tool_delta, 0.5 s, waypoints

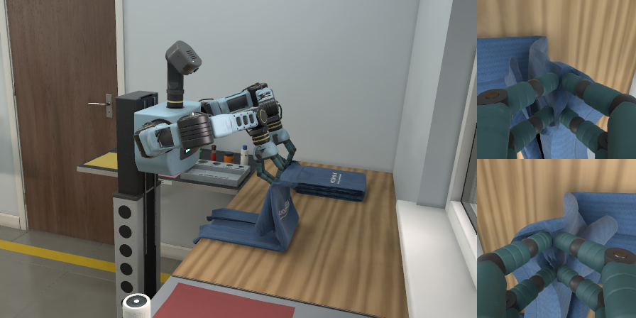R 147 523 1475, 35 93 -11, -89 37 26, 0, tips 19 -10 129, 19 6 128, -19 7 129, -19 -7 129. L 208 522 1678, 36 93 -10, 89 -38 -26, 0, tips 18 11 129, 19 -5 128, -19 -8 129, -19 7 129. Base. Camera 779, 1 30 96, 100 -5 0

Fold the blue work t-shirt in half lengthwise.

R501459516501500500500t500520489i500473482m500472481r500528481 L499540516499500500500t500481490i500526482m500528481r500472481 B462501501
